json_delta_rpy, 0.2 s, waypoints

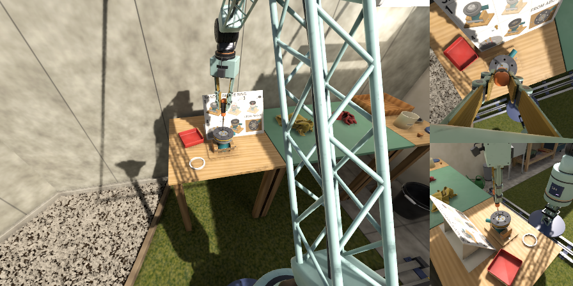R 852 -3 318, 0 0 -100, -51 -86 0, 32. Base. Camera 62 194 778, 73 -14 -67, -19 -98 0

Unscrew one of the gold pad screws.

{"arm": {"position": {"x": 0.4, "y": -1.0, "z": 0.2}, "rotation": {"roll": 0.0, "pitch": 0.0, "yaw": -20.6}, "grip": 0.13}, "base": {"forward": 0.2, "left": -0.2, "turn_left": 0.0}}
